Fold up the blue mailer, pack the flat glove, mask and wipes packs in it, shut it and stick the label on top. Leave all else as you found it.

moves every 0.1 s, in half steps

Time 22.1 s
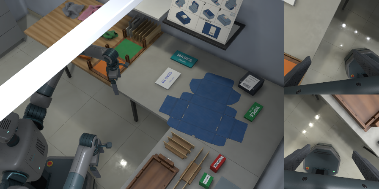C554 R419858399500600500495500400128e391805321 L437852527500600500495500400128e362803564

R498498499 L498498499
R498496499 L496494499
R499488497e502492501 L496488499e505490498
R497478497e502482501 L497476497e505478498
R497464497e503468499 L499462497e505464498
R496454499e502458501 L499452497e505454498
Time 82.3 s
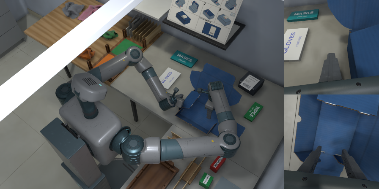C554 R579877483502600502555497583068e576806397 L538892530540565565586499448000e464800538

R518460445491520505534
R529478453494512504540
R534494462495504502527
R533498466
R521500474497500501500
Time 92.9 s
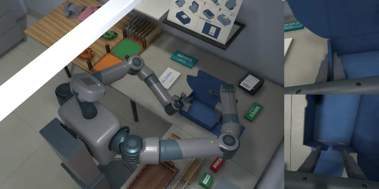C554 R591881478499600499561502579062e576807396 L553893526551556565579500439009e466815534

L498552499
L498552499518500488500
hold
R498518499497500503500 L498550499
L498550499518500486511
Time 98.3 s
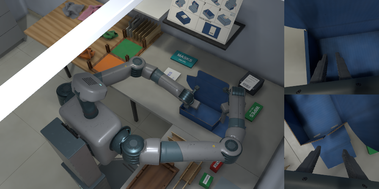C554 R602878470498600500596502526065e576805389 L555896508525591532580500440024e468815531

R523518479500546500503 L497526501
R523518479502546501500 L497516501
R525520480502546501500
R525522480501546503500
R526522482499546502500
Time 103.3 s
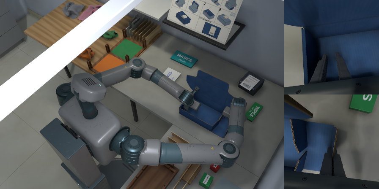C554 R607897467500600500579500439002e575814389 L555897508525591532580500440024e468816530

R495466502
R489448506
R482438512
R472434521499500497500
R463434528497500497500e503470520
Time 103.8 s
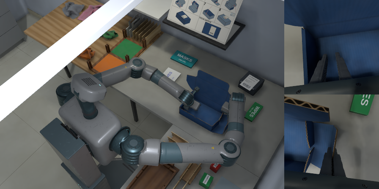C554 R604886469500600499579499439002e576810389 L555897508525591533580500440024e468816530

R454442536496500494500e503472531
R451452537e502476533
R452466535
R458476531500500500500
R467484524
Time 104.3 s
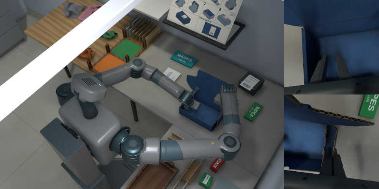C554 R594878476503600497579496439002e576806394 L556897508525591533580500440024e468816530

R476488518
R485492511
R489496506500500500530
R494498504
hold
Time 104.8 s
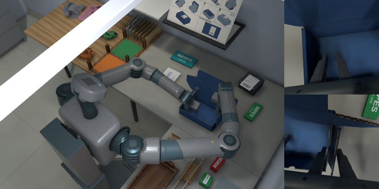C554 R592877478503600497579496439033e576805396 L556897508525591532580500440024e468816530

hold
R501494498500500500503
R513462490501500503500
R530426478505500504504
R551408464509500506500
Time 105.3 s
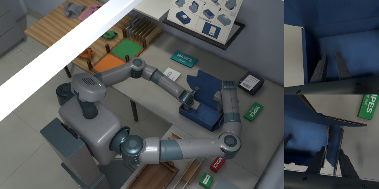C554 R595870476502600499579498439040e576803395 L556897508525591532580500440024e468816530

R565414455512500509503
R581442446516500508500
R594470442520502510504e500492446
R597506444522502509500e498508450
R596534452523502507503e498520463
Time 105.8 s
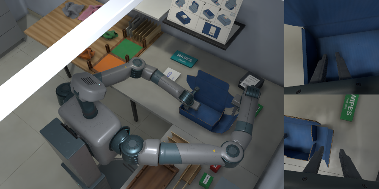C554 R613862464495599512578512439050e576800382 L556897508525591533580500440024e468815530

R591564465521502506500e498534484
R582576477519502505500
R556560488
R527532496507502498500
hold
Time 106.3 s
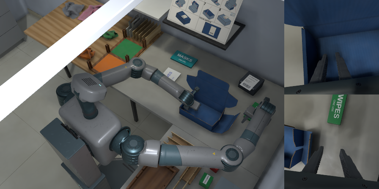C554 R627874460492597523577521440050e576806381 L556897508525591532580500440024e468816530

hold
hold
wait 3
R499498504
hold
hold
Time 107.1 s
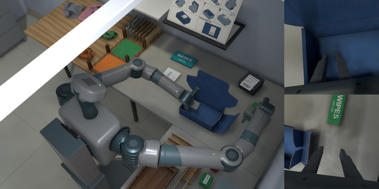C554 R627874460493597523577520440050e576806380 L556897508525591533580500440024e468816530

hold
hold
R483522510508500512500
R469542520515500521500
R456552530521500528500
R454538536525502525500
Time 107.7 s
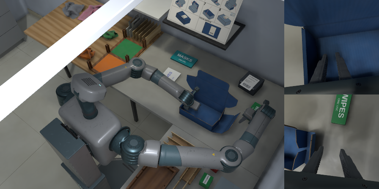C554 R623879463484594530575532442050e575811381 L556897508525591533580500440024e468816530

R450516540519502516500
R452494541512502507500
R453480544507502498500
R455476544509504495500e501494487
R456480547509506493500e500494485
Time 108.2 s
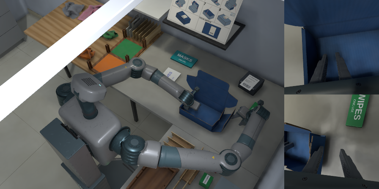C554 R613879472479589540572542444050e574813378 L556897508525591532580500440024e468816530

R457484550512508492500e498496482
R457488550512508492500
R459492549512508492500
R461498549512506492500
R465502546511504494500
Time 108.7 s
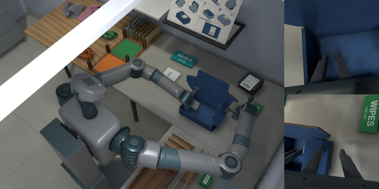C554 R604876482487587548571542444050e574813375 L556897508525591533580500440024e468816530

R474504533
R487502516503502497500
hold
hold
hold
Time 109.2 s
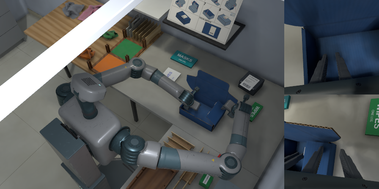C554 R601877486490585551572542444050e574814375 L556897508525591533580500440024e468816530

R494504509
R489508517
R483516526
R483524528
R483530526
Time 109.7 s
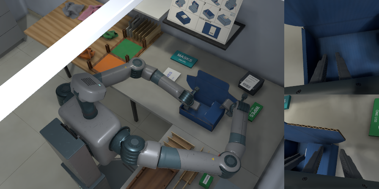C554 R600879489490585551572542444050e574815377 L556897508525591533580500440024e468816530

R484532524499500497500
R481528521497504486500
R480522518495506470500
R482516512497508458500
R489510506499508452496
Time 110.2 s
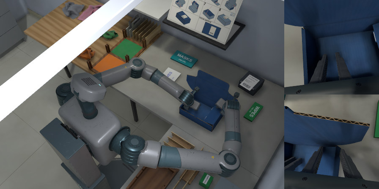C554 R596884494503587549575531442050e574816379 L556897508525591532580500440024e468816530

R496512500503508454500
R496514499505506455490e497510490
R498516499506504462495
R496518500505502470497
R499518497507500477500
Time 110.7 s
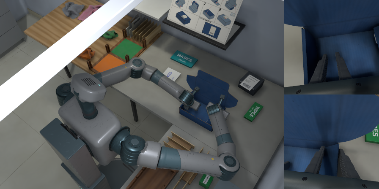C554 R596886494533579551578508438042e573819376 L556897508525591533580500440024e468816530

R501520498509500478492
R503534497516500476500
R505546498523500475500
R503540497518500481500
hold
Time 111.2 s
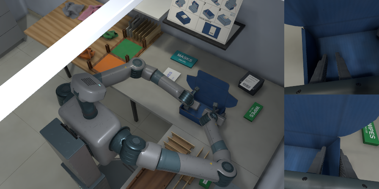C554 R596893493546566560579500439035e570827371 L556897508525591532580500440024e468816530

R504508495
R506504496500500500482
R509500493
R509498493498500499490
R507498494498502499490
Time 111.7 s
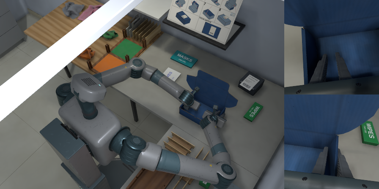C554 R598893492546564561579501439023e570828369 L556897508525591533580500440024e468816530

R509496493498502499490
R509496493498502499490
hold
hold
R503496497500502500491
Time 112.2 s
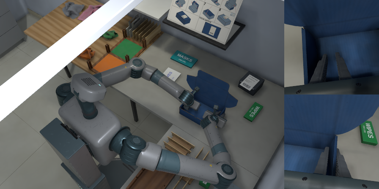C554 R598893492546565561579501439017e570827369 L556897508525591532580500440024e468816530

R503496497500502500491
R503496499500502500493
R500496500499500497493
R500496500499500497494
R500496500499500497495
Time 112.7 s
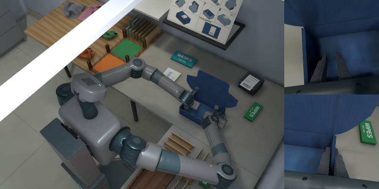C554 R599893491546565561579501439010e570827369 L556897508525591532580500440024e468816530

R499496502500502500495
R497496501500502500495
hold
hold
hold
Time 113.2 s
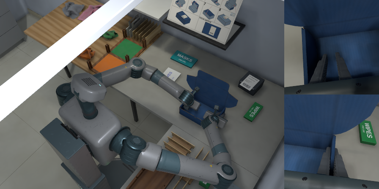C554 R599893491546565561579500439009e570827368 L556897508525591532580500440024e468816530

hold
hold
hold
hold
R497502501507502494500
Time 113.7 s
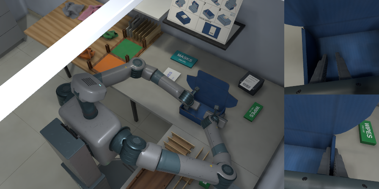C554 R599893491547565560579500439009e570827369 L556897508525591532580500440024e468816530

R497504501516502487500
R497508501523502481500
R497512501524502482500
R496522500518502486500
R496534500518502486500
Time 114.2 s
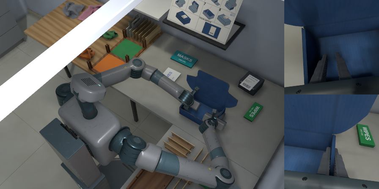C554 R599892491551555566579500439009e568832366 L556897508525591532580500440024e468816530

R496544500
R494556500e476556495
R493560497e478552496
hold
hold
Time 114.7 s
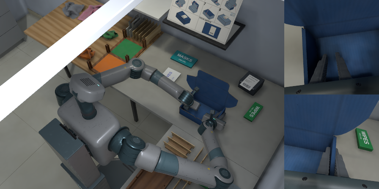C554 R600892492554551567580494441011e567832366 L556897508526591533580499440024e468816529

R491562496517506507510
hold
R491564494
R491572494
R491580494
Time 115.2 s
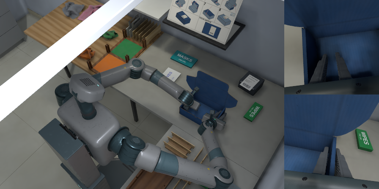C554 R600891492554550568580493441021e567833366 L556897508526591533580499440024e469816529

hold
R491576496515506510515 L497510501
R491550496510506517500 L497478501
R491518496505508521518 L497442503
R492486499499508525500 L500414504e498444516
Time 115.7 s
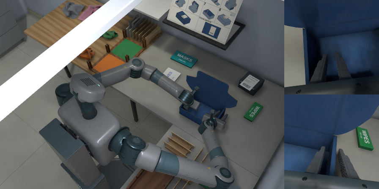C554 R599893491552555565580495440040e568831366 L556895509525591532580500440024e468815530

R494450500492506520500 L497406501500502500500
R488408491484500513500 L494410498
R475398471474498518507 L490414498499502502505
R470406456468492515500e517412494 L480422501497512507500
R472424446464484509504 L466430504495522513504
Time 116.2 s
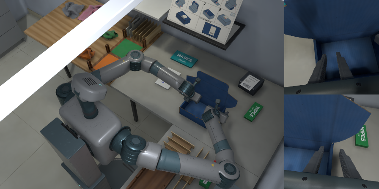C554 R597878488543571555579499439047e572817367 L555875509524592531578500438029e467802534

R462442444465478506500 L442446510494528515500
R450452446467476506500 L423458515495528513504e451468560
R431462451473476509500 L403472522496526509500
R416468456476476512504 L392478528496526505504
R407472459478476513500 L383484529496524505500
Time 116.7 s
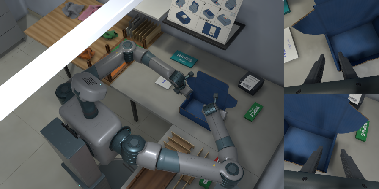C554 R586868477530585544589492454055e572806363 L539866512523595523563504423041e456796548

R403474462478474513500e501488503 L383486529496524505503e405488577
R401476463478474513500e503478508 L383486529496524505500
R401478463478476513503e505478509 L383486529496524505504
R401476461478476513500e506474513 L381486529494522504500
R400476460478476513500 L381486529495522502504
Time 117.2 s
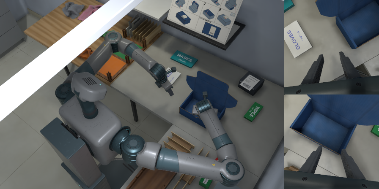C554 R565862469515593534596495472058e573802363 L514863519524596516548503412048e434792564

R401476461478476513500 L381486530496522505500
R407476463480478512500 L381486530496524505504
R433482474486484509500 L383486529496524505500
R465490486491492505503 L383486529497524503504
L384484527497522503500
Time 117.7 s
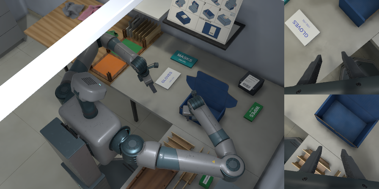C554 R549858463504597524599499486061e574799366 L489860526525596509532501405060e408792575

L388486527496522505500
L420490518e414492511
hold
L488498502499502502500
L498500499
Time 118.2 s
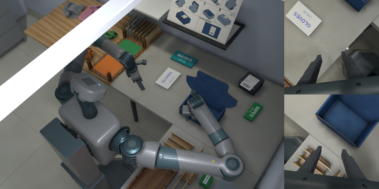C554 R548858463504597523599500486061e574799367 L474858530524597505522500403060e391790577

hold
hold
R496498499
hold
hold
